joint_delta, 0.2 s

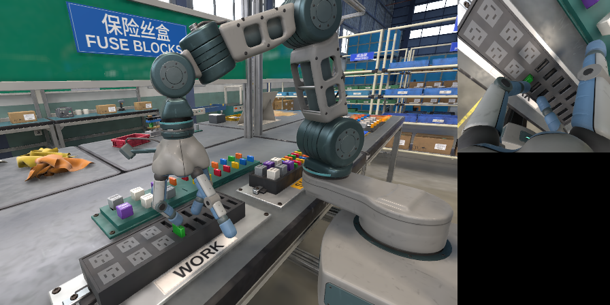R joints 15 -75 10 107 0 63 153, 395 263 85, 0 0 -100, -5 -100 0, 24, tips 0 -22 157, 119 0 142, 0 22 157, -119 0 142. Torso joints 584. Base. Camera 69 504 326, 62 -73 -29, -77 -64 -4

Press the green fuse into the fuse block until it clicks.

R501502511506493483505501t500500500i504500497m500501500r496500497 B500500500
